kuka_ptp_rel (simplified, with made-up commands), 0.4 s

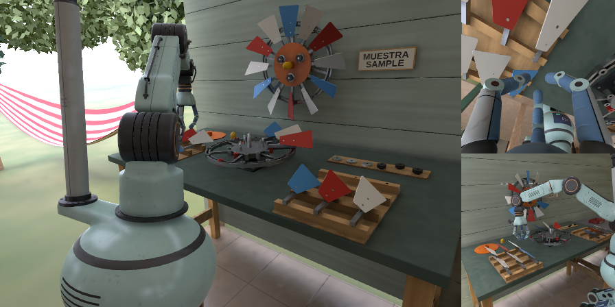R joints -32 38 62 -1 75 134, 486 326 136, -12 3 -99, -21 -98 0, 29, tips 0 -23 146, 20 11 147, -19 11 147. Torso joints 200. Base. Camera -488 -470 390, 82 48 -31, 49 -87 -6

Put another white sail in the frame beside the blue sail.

PTP_REL {A1 -0.15, A2 3.52, A3 2.75, A4 -0.04, A5 -6.27, A6 0.19}
GRIP(28.4)
